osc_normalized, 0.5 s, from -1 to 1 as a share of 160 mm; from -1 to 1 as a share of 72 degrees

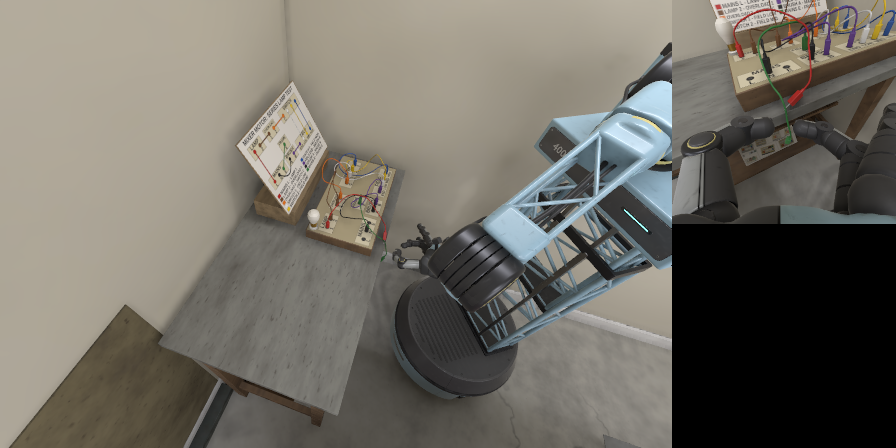R 394 -171 835, 55 -77 -34, -84 -52 -17, 22, tips 0 -24 158, 30 125 157, 0 22 160, -30 125 157. Base. Camera 820 333 1732, -20 -58 -79, -96 26 6

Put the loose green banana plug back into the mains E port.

[0.002, -0.001, -0.339, 0.000, 0.000, 0.000, 0.70, 0.000, 0.000, 0.000, 0.000, 0.000, 0.000, 0.000, 0.000, 0.000, 0.000, 0.000, 0.000, 0.000, 0.000, 0.000]
